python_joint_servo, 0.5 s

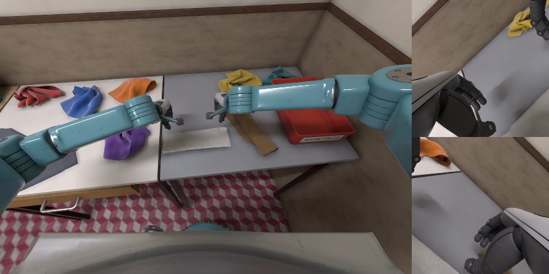R joints 89 24 -107 95 36 -57 86, 559 -54 70, 6 5 -100, 98 16 6, 33, tips 15 23 124, 21 71 125, 4 71 125. L joints 58 37 -71 110 21 -78 74, 526 142 70, 7 -4 -100, -100 -7 -7, 33, tips 15 -23 124, 21 -71 125, 4 -70 125. Torso joints 292. Base. Head 0 57. Camera 144 0 554, 54 0 -84, 0 -100 0
right.servo_j([1.547, 0.420, -1.869, 1.663, 0.621, -0.999, 1.500])
right.gripper.move(0.033)
right.move_thumb(0.015, 0.023, 0.124)
right.move_index(0.021, 0.071, 0.125)
right.move_middle(0.004, 0.071, 0.125)
left.servo_j([1.019, 0.654, -1.244, 1.918, 0.364, -1.363, 1.290])
left.gripper.move(0.033)
left.move_thumb(0.015, -0.023, 0.124)
left.move_index(0.021, -0.071, 0.125)
left.move_middle(0.004, -0.070, 0.125)
torso.move(0.292)
base.move(0.000, 0.000, 0.000)
head.move(-0.001, 1.000)

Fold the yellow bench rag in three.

right.servo_j([1.544, 0.423, -1.867, 1.660, 0.615, -0.993, 1.502])
right.move_thumb(0.015, 0.022, 0.124)
right.move_middle(0.004, 0.070, 0.125)
left.servo_j([1.021, 0.651, -1.241, 1.911, 0.365, -1.359, 1.288])
base.move(0.002, -0.001, -0.001)
